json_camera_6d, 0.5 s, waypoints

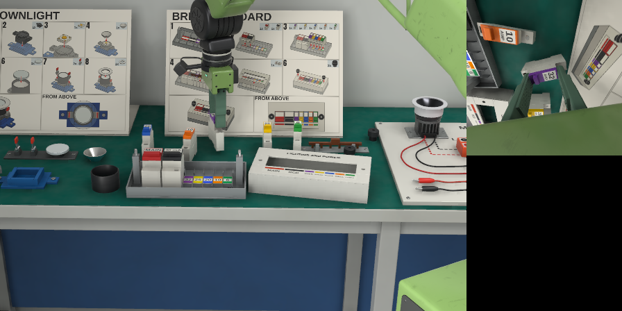R -35 -76 1753, 0 90 43, -25 -42 87, 44. Base. Camera 744, 0 -90 -43
{"arm": {"position": [-0.035, -0.076, 1.753], "rotation": [-0.968, 0.108, -0.226, -0.250, -0.416, 0.874], "gripper": 0.044}, "base": [0.000, 0.000, 0.000]}

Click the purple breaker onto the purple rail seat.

{"arm": {"position": [-0.053, -0.108, 1.666], "rotation": [-0.988, 0.065, -0.139, -0.154, -0.427, 0.891], "gripper": 0.033}, "base": [0.000, 0.000, 0.000]}
